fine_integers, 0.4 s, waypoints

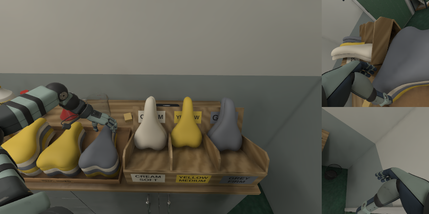R 446 -410 1341, 1 -1 -100, 91 -42 1, 81, tips 13 -10 103, 18 89 104, 3 90 105, -11 90 102. L 440 447 1016, 8 2 -100, -38 93 -1, 70, tips 13 2 105, 18 -81 105, 4 -80 105, -11 -81 102. Base. Head 23 41. Camera 131 34 1549, 69 29 -66, 39 -92 0
44650,-41032,134093,26346,16898,-24,8060,1254,-1035,10329,1775,8898,10428,331,8962,10528,-1054,8989,10218,43972,44727,101566,-5844,29985,71,7041,1251,241,10460,1811,-8082,10531,363,-8038,10532,-1084,-8081,10184,0,0,0,3997,7161

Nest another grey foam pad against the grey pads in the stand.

44637,-41030,134106,26346,16897,-16,8060,1251,-1032,10330,1776,8896,10428,329,8961,10529,-1056,8988,10219,43912,44692,100240,-5831,29895,-47,6623,1257,82,10463,1795,-7894,10531,363,-7838,10532,-1085,-7827,10185,3,-2,-2,3988,7162
